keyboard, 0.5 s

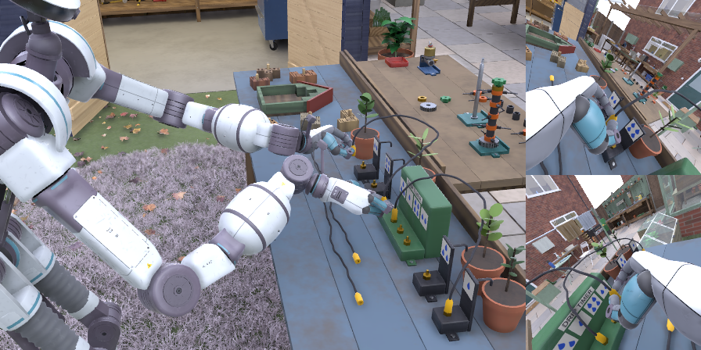R 291 802 1284, 81 47 36, 41 0 -91, 2, tips 24 41 133, 27 71 135, 9 56 79. L 252 797 1593, 87 48 -13, -15 0 -99, 2, tips 24 -41 133, 27 -71 136, 9 -56 79. Base. Camera 954, -2 48 88, 100 4 0

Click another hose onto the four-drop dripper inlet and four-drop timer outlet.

R> d6 f66 w1 x2 thumb 0 -3 1 index -1 2 1 L> d7 f69 w1 x2 thumb 0 -1 -1 index 0 2 -1
